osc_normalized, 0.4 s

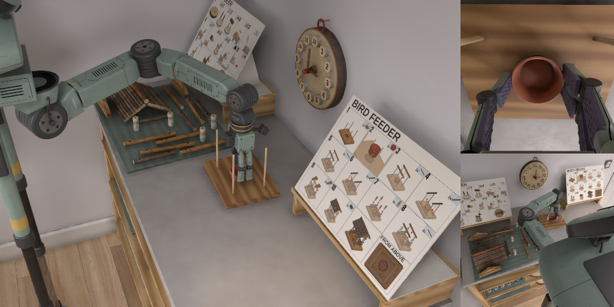R 751 -209 50, 0 1 -100, -3 -100 -1, 64. Base. Camera 233 -1357 982, 32 76 -57, 92 -38 1

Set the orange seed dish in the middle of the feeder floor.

[-0.002, 0.000, 0.000, 0.000, 0.000, 0.000, -0.26, 0.000, 0.000, 0.000]
